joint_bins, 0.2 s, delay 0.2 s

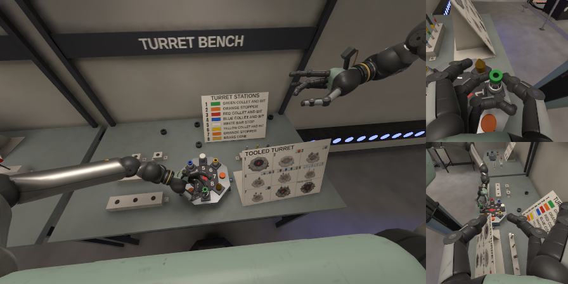R joints 124 70 -115 82 -73 72 117, 517 -334 488, 1 90 -44, 100 0 2, 36, tips 0 -28 145, 23 102 129, 0 26 146, -23 103 129. L joints 63 52 -101 110 -26 23 128, 370 13 143, -21 -86 -47, -97 24 -1, 18, tips 0 17 144, 23 -51 147, 0 -19 145, -23 22 97. Torso joints 849. Base. Head -5 50. Camera 132 -8 751, 64 -5 -77, -9 -100 0

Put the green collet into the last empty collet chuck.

128 128 128 128 128 128 128 72 128 128 128 128 128 128 128 128 128 128 128 128 126 127 129 126 128 128 126 6 128 128 128 128 128 128 128 128 128 128 128 128 128 128 128 128 128 128
